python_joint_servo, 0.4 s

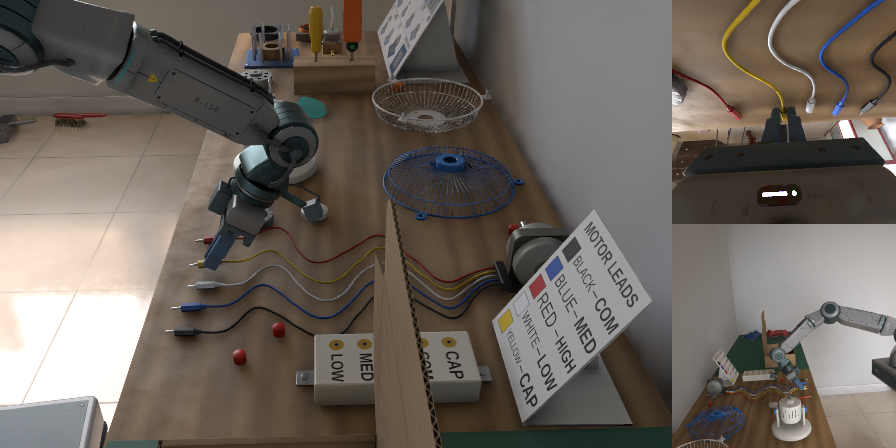R joints 31 70 38 70 -35 85 -164, 568 -112 25, -53 3 -85, -9 -100 1, 10. Torso joints 542. Camera 628 -920 589, 13 83 -54, 99 -15 -1
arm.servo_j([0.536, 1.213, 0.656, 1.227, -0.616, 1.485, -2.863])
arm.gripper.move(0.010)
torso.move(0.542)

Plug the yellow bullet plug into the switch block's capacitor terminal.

arm.servo_j([0.621, 1.002, 0.701, 1.356, -0.627, 1.325, -2.816])
arm.gripper.move(0.000)
